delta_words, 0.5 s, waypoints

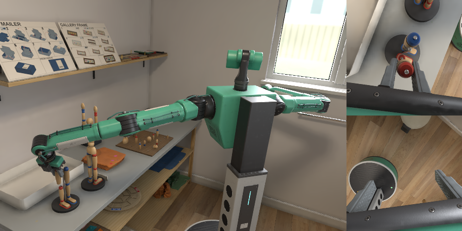R 712 647 1876, 0 100 0, 95 0 30, 110. L -513 724 1086, 10 92 39, 97 0 -23, 26. Base. Camera 927, 2 34 94, 100 -6 0

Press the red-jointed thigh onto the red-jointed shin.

R right 0 tipaway 0 L right 2 down 12 away 13 close 26 B500500500
